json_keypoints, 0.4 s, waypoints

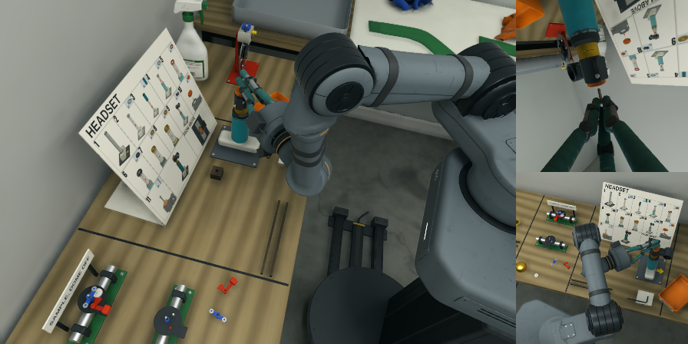R 608 -128 256, 78 -62 1, 54 68 -50, 8. Base. Camera 341 475 792, 19 -56 -81, -90 -42 8
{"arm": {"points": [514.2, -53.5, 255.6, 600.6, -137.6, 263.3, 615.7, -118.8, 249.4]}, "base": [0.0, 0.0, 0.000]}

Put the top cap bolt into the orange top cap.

{"arm": {"points": [513.9, -55.5, 248.6, 601.0, -138.8, 255.8, 614.6, -121.9, 242.8]}, "base": [0.0, -0.1, 0.000]}
